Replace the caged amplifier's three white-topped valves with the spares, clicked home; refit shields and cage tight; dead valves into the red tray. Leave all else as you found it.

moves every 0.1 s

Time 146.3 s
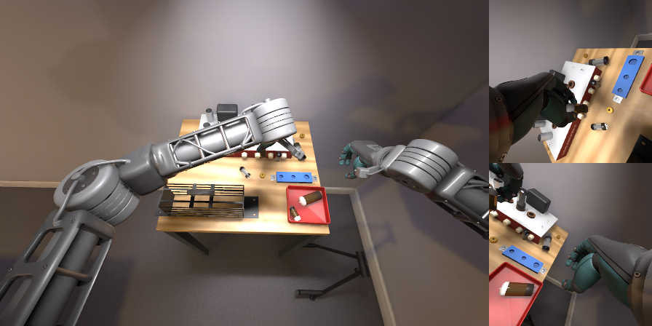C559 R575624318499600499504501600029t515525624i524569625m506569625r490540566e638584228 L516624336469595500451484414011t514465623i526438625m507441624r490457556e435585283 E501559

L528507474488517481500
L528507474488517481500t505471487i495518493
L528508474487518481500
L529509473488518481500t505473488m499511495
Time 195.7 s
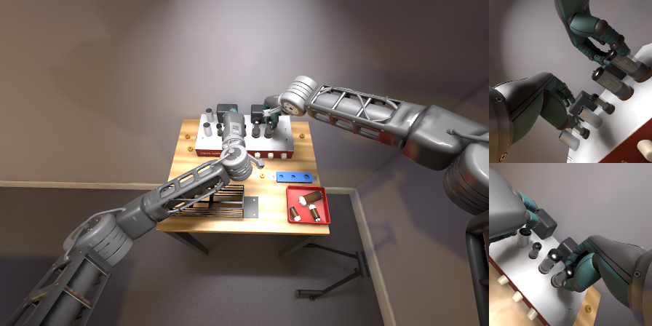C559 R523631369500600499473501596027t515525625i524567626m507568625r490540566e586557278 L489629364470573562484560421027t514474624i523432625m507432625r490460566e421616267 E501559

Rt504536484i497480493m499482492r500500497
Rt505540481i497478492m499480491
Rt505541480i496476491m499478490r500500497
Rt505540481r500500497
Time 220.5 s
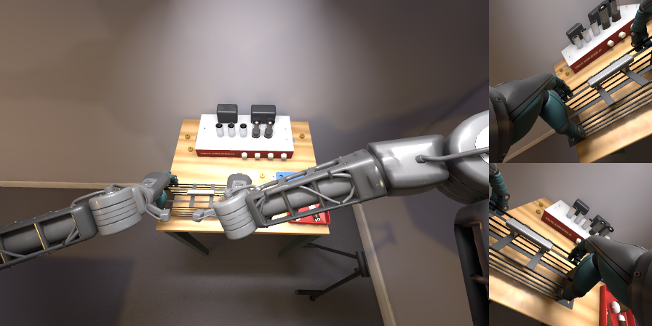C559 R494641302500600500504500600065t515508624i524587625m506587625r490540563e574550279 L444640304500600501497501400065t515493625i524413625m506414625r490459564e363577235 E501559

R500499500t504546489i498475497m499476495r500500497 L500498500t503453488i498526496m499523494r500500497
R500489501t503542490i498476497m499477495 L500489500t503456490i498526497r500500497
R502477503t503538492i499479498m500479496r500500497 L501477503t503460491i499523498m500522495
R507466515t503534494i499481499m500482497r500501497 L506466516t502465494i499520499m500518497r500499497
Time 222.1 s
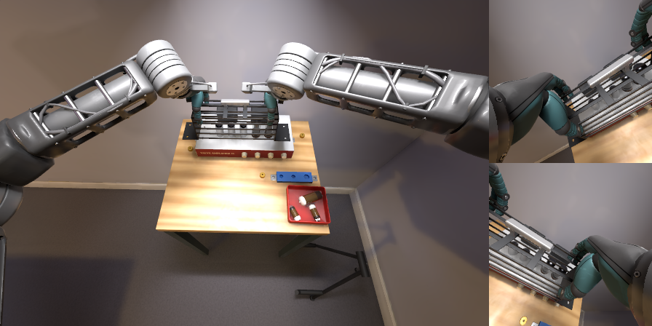C559 R520604357500600499504501600065t515507624i524587625m507586625r490543555e588542273 L471602358500600500497500400064t515494624i524413625m506414625r490457556e400566275 E501559

R521508543i499483499e489517510 L520508543t501470496i499516499m500514497e541502518
R513526526e493518508 L512527527e525511510
R504539510t502531496i499484499e497518506 L504540510t501471497m499514498e507518503
R500541500e499516505 L499542500t501472497e497519500
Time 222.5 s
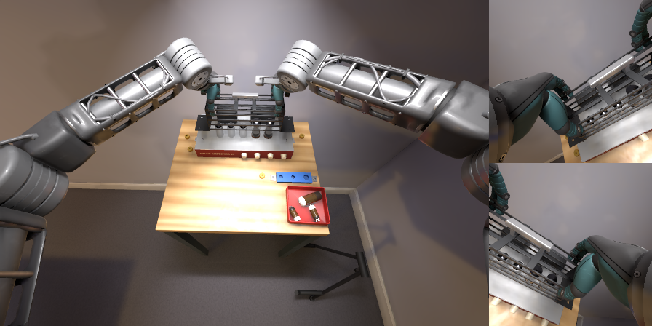C559 R526613369500600499504501600065t515507624i524587625m507586625r490543555e585550277 L477611370500600500497500400065t516494624i524413625m506414625r490457556e412569280 E501559

R499532499t502530496m499485497 L499533499i499515499m500513498e498516499
R500516501i499485499 L500517501e497508498
R500505501t502529496m499486497 L500506501
hold
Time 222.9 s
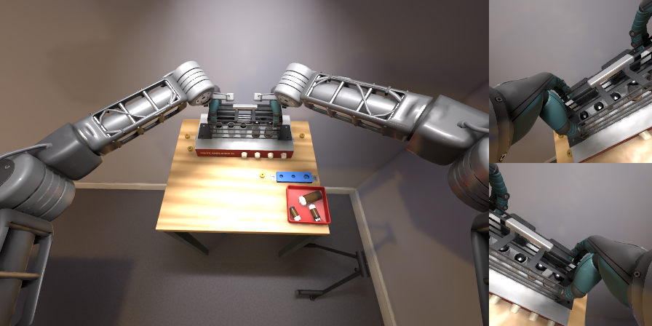C559 R526622369500600499504501600065t515507624i524587625m506586625r490543555e585553278 L476620370500600500497500400065t516494624i524413625m507414625r490457556e411573280 E501559

R500498500
hold
hold
R500501500501500500500t502527497i499486499m499487498 L499501500502500499500
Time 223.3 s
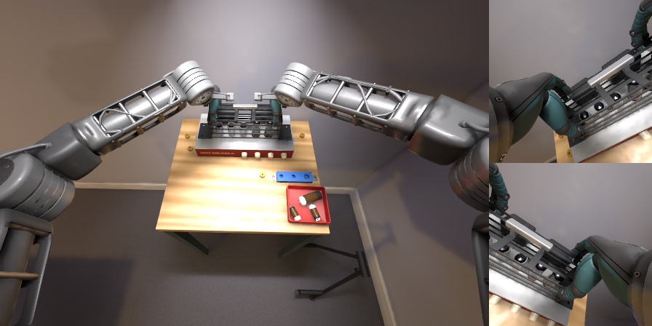C559 R526622369500600499504501600065t515507624i524587625m506586625r490543555e585553278 L476620370500600500497500400065t516494624i524413625m507414625r490457556e411573280 E501559

R499502500503500500500t502526497 L499502500503501499500
L499502500
Ri499487500m500488498
L501499501
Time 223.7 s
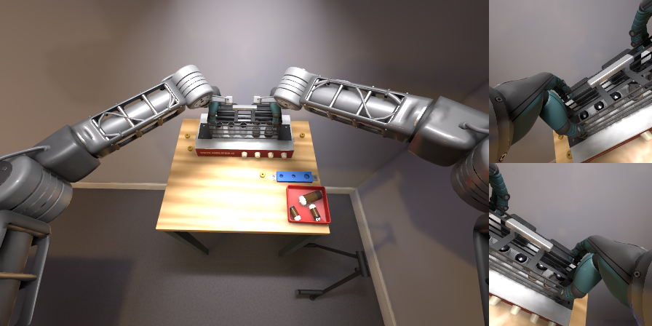C559 R526623369500600502504498600065t515507624i524587625m506586625r490543555e586553278 L476621370501600503496503400065t516494624i524413625m507414625r490457556e410574279 E501559

hold
hold
R500500501t502527497i499485499m499486498 L500500501
R501502501 L500502501501500500500
R501505501 L500505501
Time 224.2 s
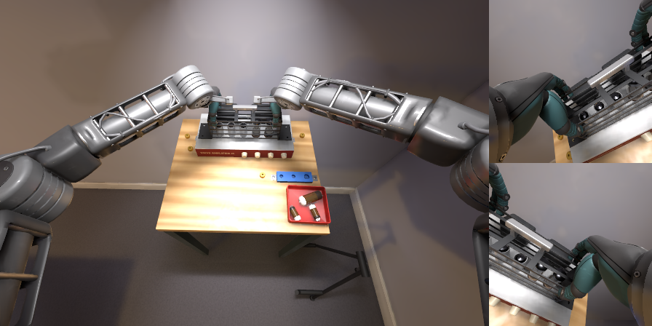C559 R526623369500600502504498600065t515507624i524587625m506586625r490543555e586554278 L476622371501600503497503400065t515494624i524413625m507414625r490457556e410574279 E501559

R501507500 L500507500
R500508501 L500508500
R500508501 L500508500
R500505500 L500505500
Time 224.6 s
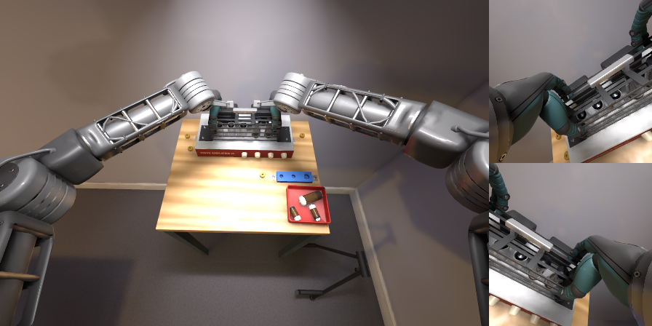C559 R526626369500600502504498600065t515507624i524587625m506586625r490543555e585555278 L476625371501600504497504400065t516494624i524413625m507414625r490457556e410576279 E501559

hold
hold
R500501500500500499500t501520499i499490500m500490499 L499502500t501480499i499511500m500510499
Rt500507500i500496500m500497500 Lt500493500i500504500m500503500
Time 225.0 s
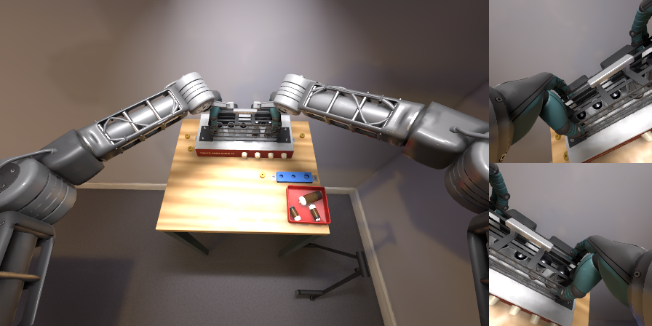C559 R526627369500600502504498600065t515507624i524587625m506586625r490543555e585556278 L476625371501600504497504400065t516494624i524413625m507414625r490457556e410576279 E501559

Rt500499500i500501500m500501500 Lt500501500i500499500m500499500
Rt500497500i500503500m500503500 Lt500503500i500497500m500496500
Rt500495500i500505500m500506500 Lt500505500i500496500m500494500
Rt500488500i500510500m500514500r500498505 Lt500512500i500489500m500486500r500502504
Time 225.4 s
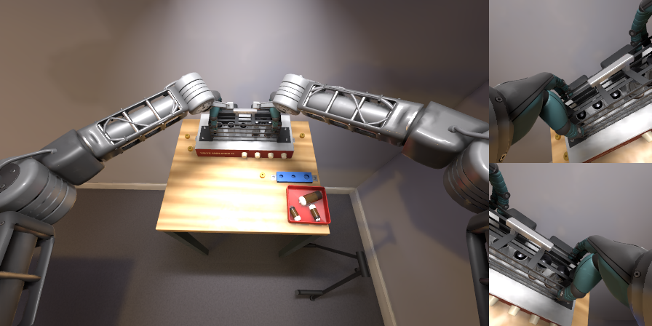C559 R526627369501600502504498600072t515503624i524591625m506589625r490543555e585556278 L476626371501600504497504400072t516497624i524409625m507411625r490457556e410576279 E501559

Rt500490500i500510500m500514500r500499505 Lt499511500i499490500m499487500r500503506
Rt500495500i500505500m500507500r500499505 L501499500t499505500i499495500m499493500r500502508
R500498500m500499500r500499506 L501497500m499500500
R500491500i500498500m500497500 L500489500t500498500i500502500m500502500r500500504
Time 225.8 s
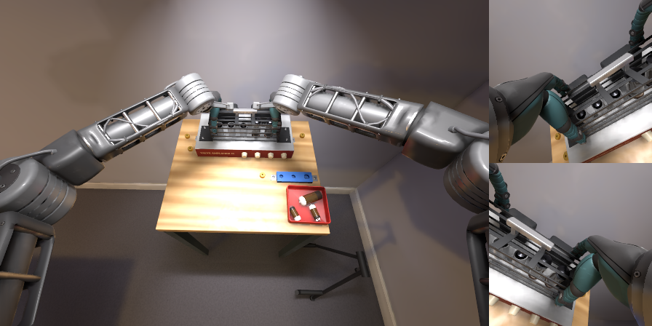C559 R526627369501600502504498600091t515494624i524599625m506600625r490541562e585555278 L476625371501600504496504400091t515506624i524401625m506400625r490460564e410576279 E501559

R500484500t500501500r500499504 L500481500t500499500
R500482500e501489498 L500477501
R500485500 L500480500r500500501
R500491500 L500488500
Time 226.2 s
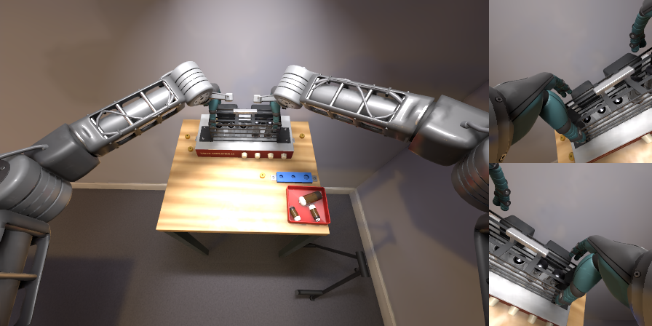C559 R526621369501600502504498600088t515495624i524598625m506598625r490540566e585553277 L476618371501600504496504400088t515505624i524402625m506401625r490460566e410573279 E501559

R500497500
L500500500
hold
R501499500t500507500i500494500m500494500 L498499500t500494500i500507500m500506500
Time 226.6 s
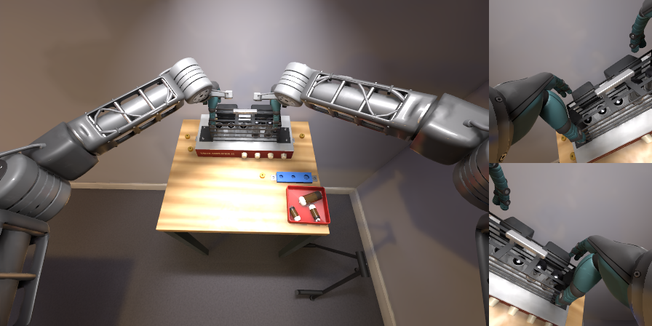C559 R526620369501600502504498600088t515495624i524598625m506598625r490540566e586552277 L476617371501600504496504400088t515505624i524402625m506401625r490460566e410573279 E501559

R509496502500500502500t500513500i500488500m500488500 L490496502499500499500t500488500i500513500m500512500
R520494504500500503500t500512500i500488500m500488500 L480494503499500498500t500488500i500512500m500512500
R531504507499500503500t500512500i500488500m500488500 L469505506499499497500t500489500i500512500m500512500
R538518508499500503500t500512500i500488500m500488500 L462520507499500497500t500489500i500512500m500512500e479509490
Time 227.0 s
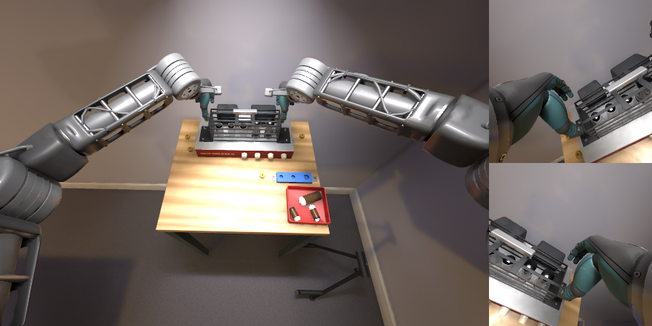C559 R533619371498600502504498600061t515509624i524585625m506585625r490540566e591553276 L469616372503600503497503400062t515493624i524416625m506414625r490460566e405573277 E501559

R541529508499500503500t500511500i500488500m500488500 L460531507499500497500t500489500i500512500m500512500e481511491
R540532509499500503500t500510500i500488500m500488500e515516496 L462534507499500497500t500490500i500512500m500512500
R537535509t500509500i500495500m500495500 L464537507t500490500i500505500m500505500
R534537508500500502500t500502500i500495500m500495500 L466537507499500498500t500492500i500504500m500505500
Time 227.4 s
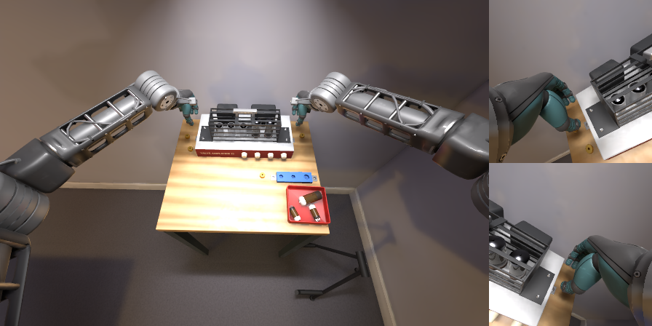C559 R550632375494600500504500600035t515521624i524571626m506571625r490540566e598560274 L453630375507600501497502400036t515480625i524430625m506428625r490460566e398578273 E501559

R530541506499500503500t500503500 L469541506499500498500t500497500i500502500m500503500
R526540506t500502499m500497499 L474541505500500498500t500498499
R517535504500500502500t501513497i499493498m500494498r500500498 L484536504500499498500t501488497i499507499m500507498r500499498
R509527502t500504499i500498499m500498499r500501500 L492527502t500495499i500502499m500502499r500500499
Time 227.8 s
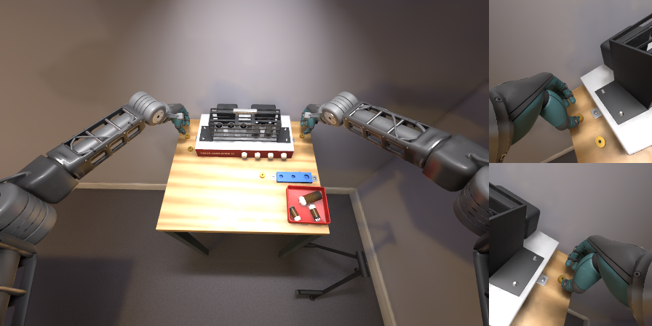C559 R560649377490600499504501600026t515526624i524567625m506567624r490540565e599571273 L442646377510599500497501400026t515474624i523433625m506432625r490460566e397586271 E501559

R503515501t501509498i499495499m500495499r500501498 L498515501t501489498i499505499m500505499r500500498
Rt499495502i500504501m500503501r500500502 Lt499506502i501496501m500497501r500500501
R500500501 L500500501
Ri501504501e498497502 L500500500
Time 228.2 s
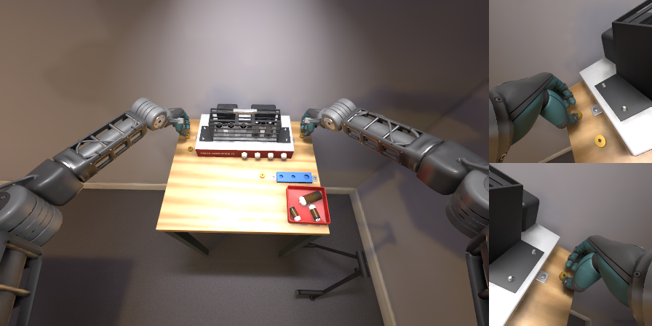C559 R561653377490599499504501600024t515528624i523567625m506567625r490540566e599573274 L441650378510599500498501400023t515472624i524433625m506433625r490460565e398588271 E501559

Lt500503500i500499500
Rt500499500
R499501500 L500501500
R499508501 L499509500500501500500
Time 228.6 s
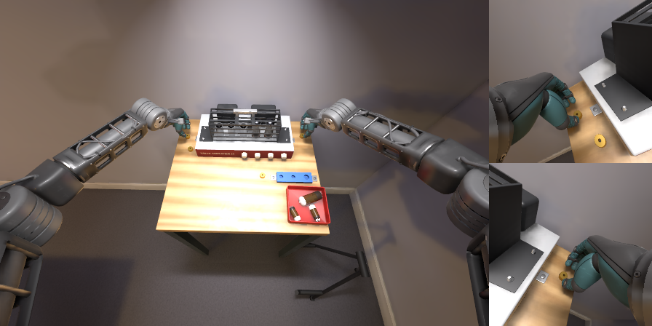C559 R561653377490599499504501600028t515526624i524568625m506568625r490540566e599573274 L441651378510599500498501400027t515475624i524432625m506432625r490459566e398588271 E501559

R499516503500499500500 L499517499
R499518502 L499518499
R500515501 L500514500
R501508500 L500508500
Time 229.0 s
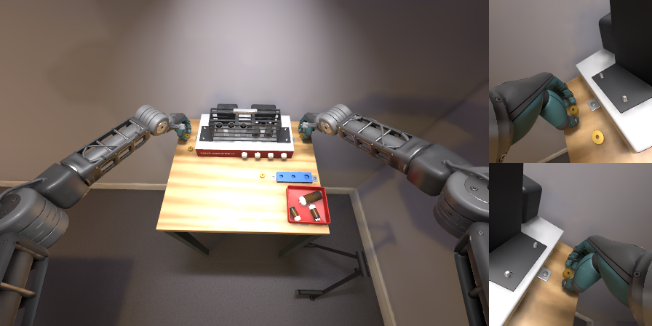C559 R561659378490599499503501600028t515526624i524568625m506568625r490540566e596577275 L441657377510599500497501400027t515475624i524432625m506432625r490459566e399591271 E501559

R500503500 L500503500
hold
Rm500500501
Rt500505500i500495500m500496501 Lt500495500i500505500m500504500
hold
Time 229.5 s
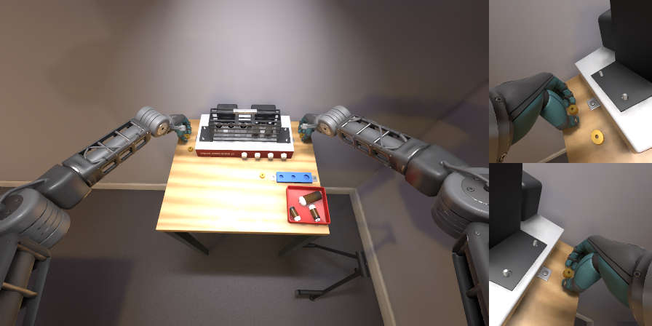C559 R561660378490599499503501600027t515526624i524568625m506568625r490540566e596577275 L441658377510599500497501400027t515475624i524432625m506432625r490459566e399591271 E501559

Rt500505500i500494500m500495500 Li500505500m500505500
Rt500505500i500494500m500494500 Lt500496500i500505500m500505500
Rt500504500i500494500m500495500 Lt500497500i500505500m500505500
Rt500505500i500494500m500495500 Lt500497500i500506500m500505500
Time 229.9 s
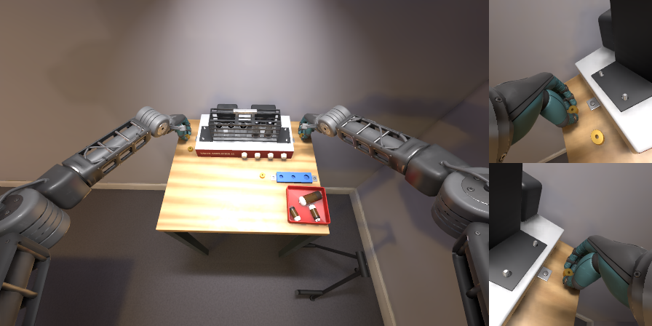C559 R561660378490599500503501600014t515532625i524560626m506561626r490540566e596577275 L441658377510599500497501400015t515469624i524439626m506439625r490459566e399591271 E501559

Rt500502499i499498499m500499499 Lt500501500i500501500m500505500
Rt501507498i499497499m500498499r500500498 Lm500505500
Rt502511496i499496498m500496498r500500497 Lt501498500i499501499m501500500
Ri499495498 Lt501492499i499505499m500500499
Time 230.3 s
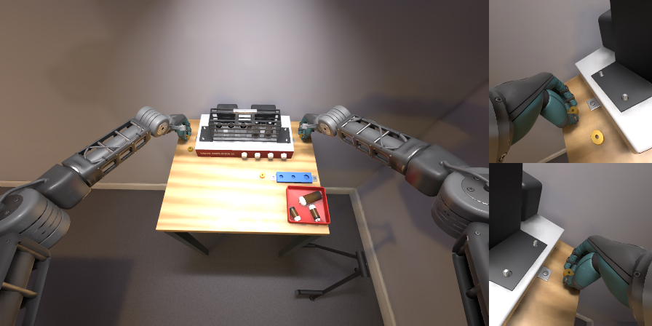C559 R561660378490599499503501600012t515533624i524560626m506561625r490540565e596577275 L441658377510599500497501400014t515471625i524440626m506443626r490459566e399591271 E501559

Ri499494498r500500497 Lt501489498i499506499m500501499r500500497
Rm499495498r500500497 Lt500492498
R500499500 L500499500i499506498m500503499r500500497
R500493499r500500497 L500493500r500500497e498493501
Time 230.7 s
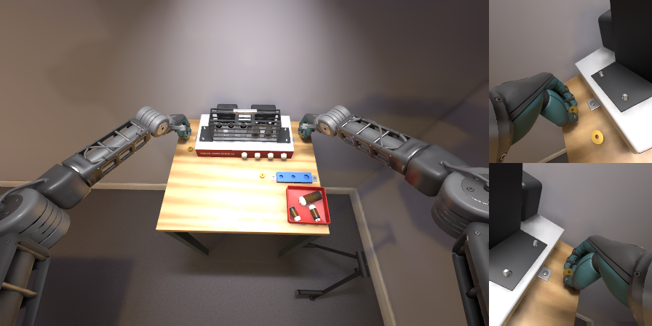C559 R561660378490599499503501600011t515534624i524560626m506560625r490540561e596577275 L441658377510599500497501400012t515468625i524441626m506442625r490459563e399591271 E501559

R498484499 L502484500
R489471499r500501497 L512470501t501492498r500500497
R478462498e500476502 L523461500r500499497
R466459496e495472502 L535459500
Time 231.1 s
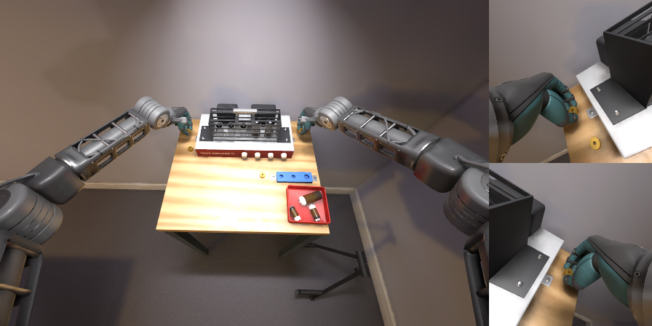C559 R556649377490599500503501600011t515534624i524560626m506560625r490541558e597571275 L446647377510599501497501400012t514469625i524441626m506442625r490459559e399586272 E501559

R459465494i498493498r500501498 L541466500t502491497r500499498
R463483494 L537484500r500499498
R474502496 L526502499i499506498m500503498
R487507497t501510498r500501499 L513507499r500499499
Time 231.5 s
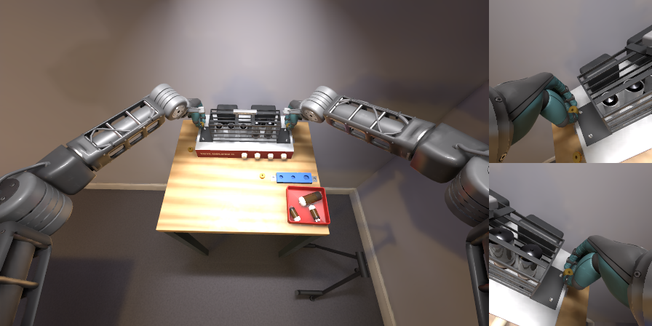C559 R542641375490600499503501600011t515533624i524559626m506560625r490542556e593566276 L460639377510599500497501400012t515468624i524441626m506442625r490458557e405583276 E501559

Lt501491498
R500500501
Lr500500499
Lt501490497
